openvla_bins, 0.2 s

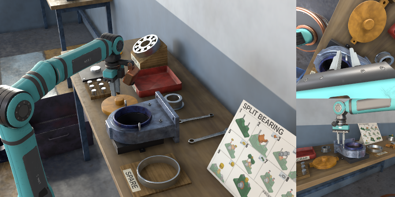R -142 -31 1845, 4 86 51, 40 -48 78, 26. Camera 1054, -5 -86 -50

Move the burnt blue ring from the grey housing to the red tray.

129 149 93 130 179 159 61
